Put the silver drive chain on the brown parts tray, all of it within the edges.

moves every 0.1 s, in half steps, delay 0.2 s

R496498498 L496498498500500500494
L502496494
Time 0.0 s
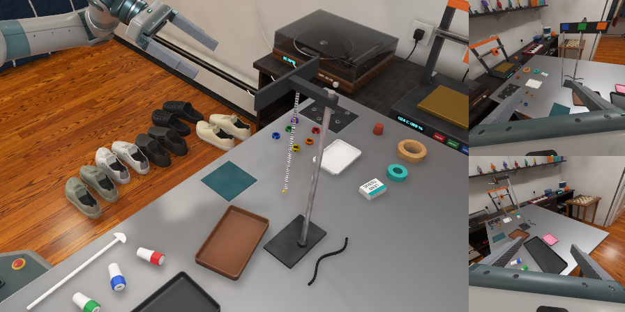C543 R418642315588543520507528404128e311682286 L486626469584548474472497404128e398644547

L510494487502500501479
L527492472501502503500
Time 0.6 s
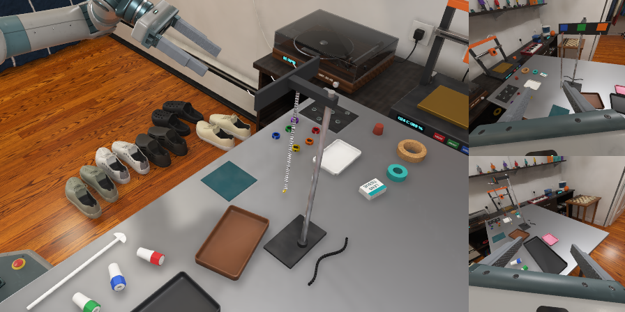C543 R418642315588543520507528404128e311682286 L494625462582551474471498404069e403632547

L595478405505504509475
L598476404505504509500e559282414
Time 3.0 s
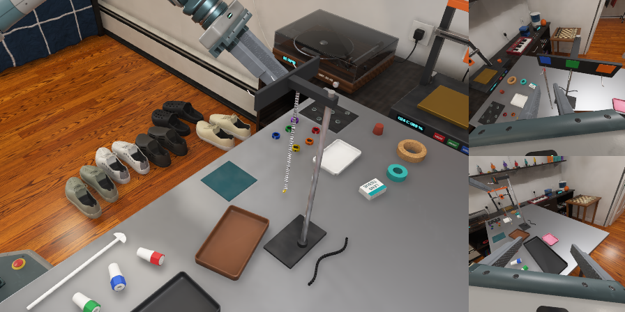C543 R418642315588543520507528404128e312682286 L526617433573563473465500406034e422573517

L525504486
L535506482
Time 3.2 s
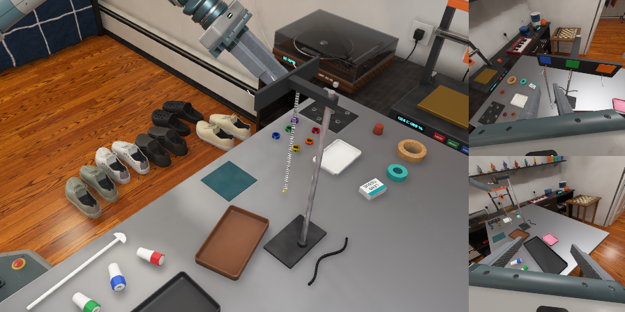C543 R418642315588543520507528404128e312682286 L527617433573563473465500406024e423573516

L540506482
L539506484
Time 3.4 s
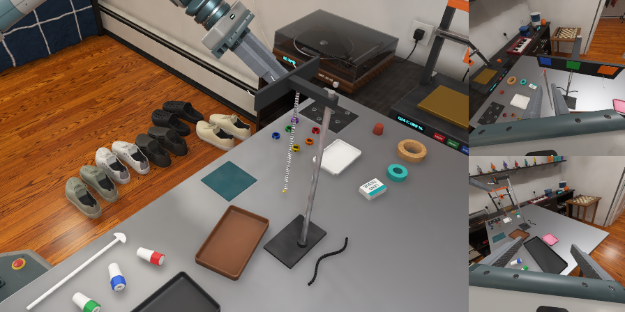C543 R418642315588543520507528404128e312682286 L529618431573563473465500406024e424572514

L532504485
L523502490
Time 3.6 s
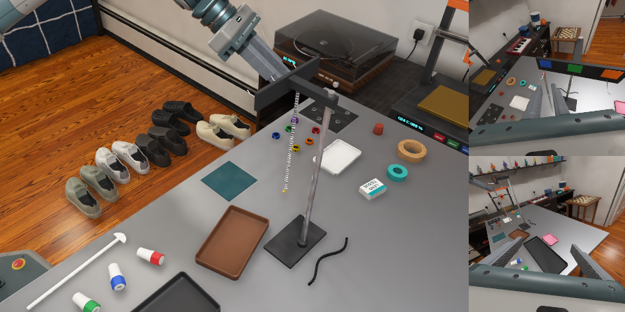C543 R418642315588543520507528404128e312682286 L532619430573563473465500406024e425571511

L514500493
hold
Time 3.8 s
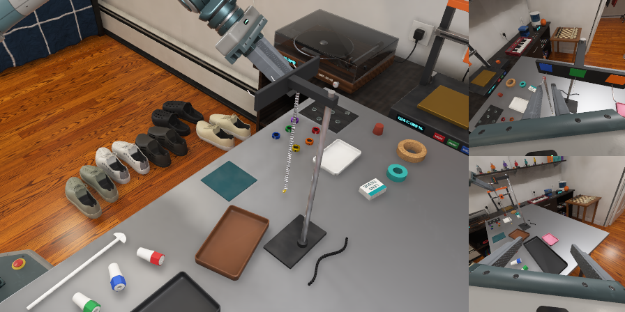C543 R418642315588543520507528404128e312682286 L535619429573563473465500406024e427571509

hold
L498496499500500500476
